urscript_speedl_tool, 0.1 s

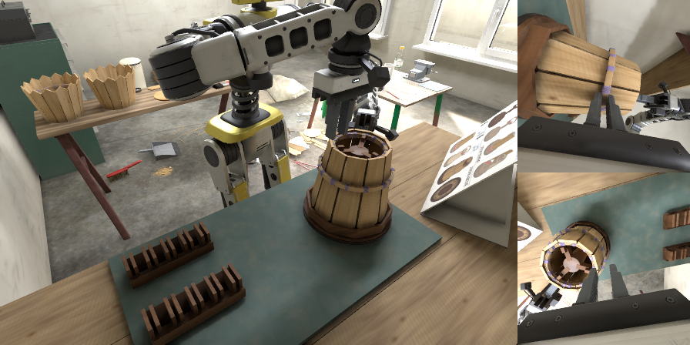R 152 291 536, 0 100 0, -84 0 -55, 22. L 252 414 665, -35 0 -94, 0 -100 0, 10. Base. Camera 568, -1 59 81, 100 1 0

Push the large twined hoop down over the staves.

speedl(in_tool([0.000, 0.000, 0.000, 0.00, 0.00, 0.00]), a=5) # right
rq_move(203) # right
speedl(in_tool([0.000, 0.000, 0.000, 0.00, 0.00, 0.00]), a=5) # left
rq_move(255) # left
set_base([0.000, 0.000, 0.00])
